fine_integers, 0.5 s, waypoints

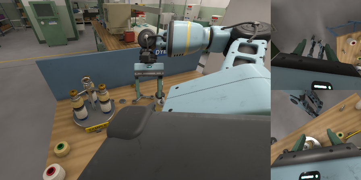R 225 -434 270, -25 51 -83, 90 44 0, 73. L 398 253 317, 0 1 -100, 31 -95 -1, 64. Base. Head -66 38. Camera 123 -79 577, 32 -72 -61, -91 -41 0
22497,-43428,27006,-13709,-22118,-4256,7324,39769,25304,31671,-30967,-4886,-44,6363,0,0,0,-11494,6603

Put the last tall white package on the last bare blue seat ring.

33764,-28133,23262,-8934,-24497,-2653,7324,39778,25293,31677,-30972,-4886,-44,6363,4,5,-1,-11485,6604
